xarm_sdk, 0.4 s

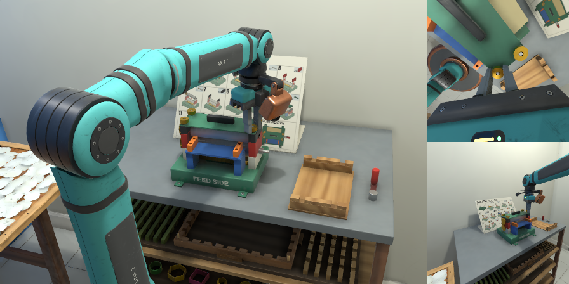R 487 -278 176, 0 1 -100, 62 -78 -1, 23. Base. Camera -545 -185 737, 86 1 -50, -2 -100 -5
arm.set_servo_cartesian([486.6, -278.3, 176.3, -179.7, -0.4, 38.5])
arm.set_gripper_position(180)
base.move(0.0, 0.0, 0.0)

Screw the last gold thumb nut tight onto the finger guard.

arm.set_servo_cartesian([486.3, -278.6, 176.1, -179.7, -0.3, 36.9])
arm.set_gripper_position(106)
